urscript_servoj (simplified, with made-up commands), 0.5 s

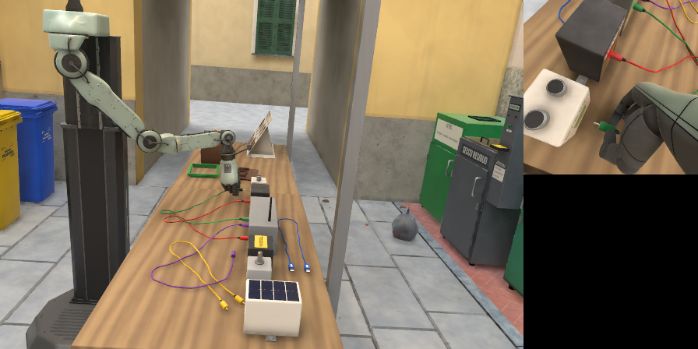R joints -111 37 60 -10 -92 122, -145 641 35, -48 24 -84, 85 -8 -51, 1, tips 23 41 128, 25 68 131, 8 55 74, -14 53 66. Torso joints 690. Base. Camera 1723 696 697, -96 3 -29, 1 100 7
servoj([-1.9383, 0.6481, 1.0460, -0.1707, -1.6051, 2.1263])
rq_move(253)
set_thumb([0.023, 0.041, 0.128])
set_index([0.025, 0.068, 0.131])
set_middle([0.008, 0.055, 0.074])
set_ring([-0.014, 0.053, 0.066])
set_torso([0.690])
set_base([0.000, 0.000, 0.0000])

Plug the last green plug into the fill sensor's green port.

servoj([-1.9185, 0.7502, 0.8660, -0.1599, -1.5482, 2.1073])
rq_move(255)
set_thumb([0.025, 0.051, 0.123])
set_index([0.027, 0.058, 0.125])
set_middle([0.008, 0.055, 0.075])
set_ring([-0.014, 0.052, 0.067])
set_base([0.000, 0.000, 0.0001])
